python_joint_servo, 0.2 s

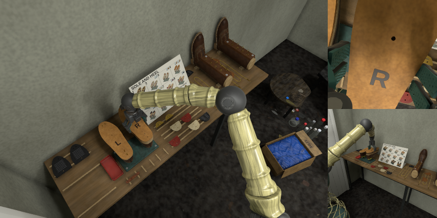R joints 130 22 34 83 -44 -65 37, 862 -190 183, 0 1 -100, -10 -100 -1, 100. Torso joints 613. Base. Camera 298 115 1299, 39 -37 -84, -72 -70 -3
arm.servo_j([2.267, 0.390, 0.601, 1.444, -0.770, -1.134, 0.642])
arm.gripper.move(0.100)
torso.move(0.613)
base.move(0.000, 0.000, 0.000)

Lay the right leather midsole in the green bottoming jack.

arm.servo_j([2.260, 0.389, 0.595, 1.446, -0.772, -1.122, 0.646])
arm.gripper.move(0.092)
